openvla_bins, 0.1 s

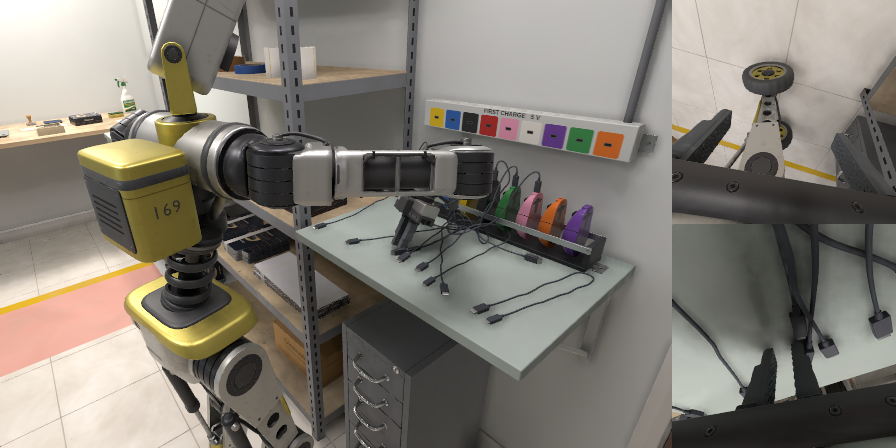R 157 47 982, -37 89 25, 35 39 -85, 18. L -430 376 1299, 12 99 6, 80 -13 58, 110. Base. Camera 1408, -3 -90 -43

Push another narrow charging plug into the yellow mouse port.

129 129 125 128 128 128 41 128 128 128 128 128 128 255 128 128 128
